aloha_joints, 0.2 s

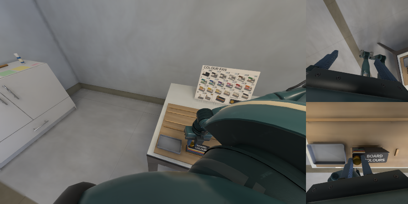R joints 65 101 -109 138 -123 58 85, 199 -369 87, 1 0 -100, -63 -78 0, 25. L joints 140 64 -123 105 113 -98 36, 405 340 399, 0 0 -100, 0 -100 0, 110. Torso joints 339. Base. Head -35 41. Camera 99 -47 610, 62 -43 -66, -57 -82 0
[2.447, 1.114, -2.147, 1.828, 1.972, -1.708, 0.633, 1.00, 1.136, 1.762, -1.910, 2.411, -2.149, 1.017, 1.482, 0.22, 0.339, 0.000, 0.000, 0.000, -0.602, 0.720]

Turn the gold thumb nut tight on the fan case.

[2.448, 1.114, -2.146, 1.828, 1.972, -1.709, 0.634, 1.00, 1.147, 1.763, -1.925, 2.410, -2.149, 1.018, 1.954, 0.17, 0.339, 0.000, 0.000, 0.000, -0.601, 0.720]
